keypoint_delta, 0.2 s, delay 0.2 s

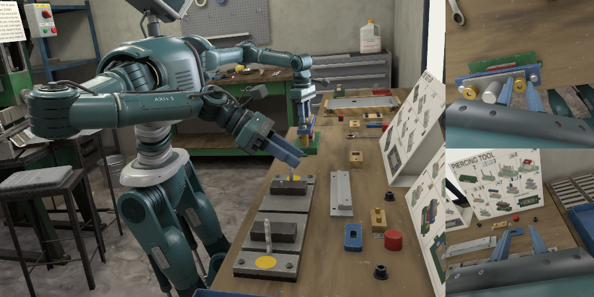R 117 279 753, 77 59 -23, -29 1 -96, 38. L 266 376 1420, 0 100 -1, -64 0 -77, 26. Base. Camera 502, -4 31 95, 99 12 0

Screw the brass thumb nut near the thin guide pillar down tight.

R500500500 L499500500491500489512500510 B500500500
